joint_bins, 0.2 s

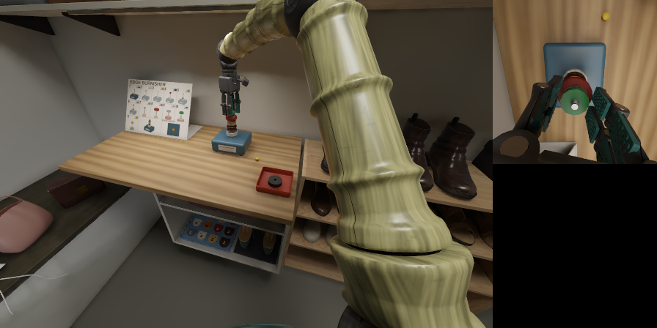R joints 138 13 5 65 -13 -73 -31, 909 -353 199, 0 0 -100, -50 87 0, 45. Torso joints 438. Head -27 36. Camera 129 -40 502, 72 -36 -59, -45 -89 0

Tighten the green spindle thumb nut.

127 138 146 128 107 125 52 102 128 128 128
